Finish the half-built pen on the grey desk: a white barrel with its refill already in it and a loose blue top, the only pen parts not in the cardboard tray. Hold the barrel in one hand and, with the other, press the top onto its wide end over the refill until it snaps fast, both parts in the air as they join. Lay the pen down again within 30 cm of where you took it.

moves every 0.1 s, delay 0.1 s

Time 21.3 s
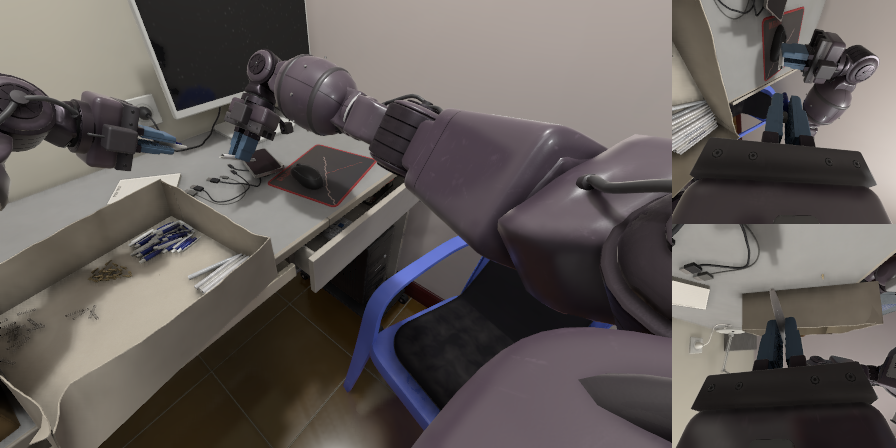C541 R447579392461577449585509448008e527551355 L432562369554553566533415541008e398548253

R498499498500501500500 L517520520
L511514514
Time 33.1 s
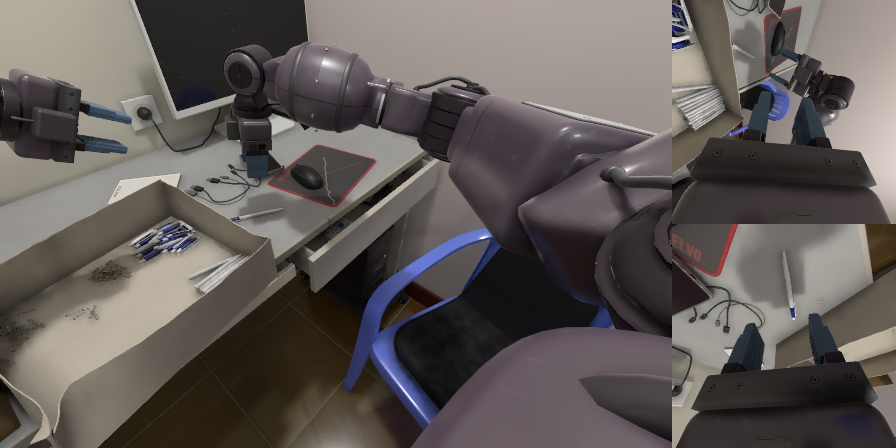C541 R458581385487599496535501406057e545546358 L421549355553553566533415542033e386544241

done
